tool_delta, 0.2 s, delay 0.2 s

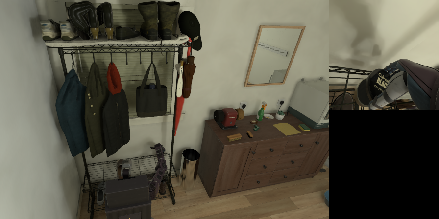R 18 1484 1616, 1 100 2, 37 -2 93, 75, tips 13 -3 105, 18 84 106, 3 84 105, -11 80 102, -24 80 89. Camera 1561, 2 50 87, 100 -4 0

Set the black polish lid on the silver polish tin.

R504491531483500500485t500507501i500496501m500498501r500499500
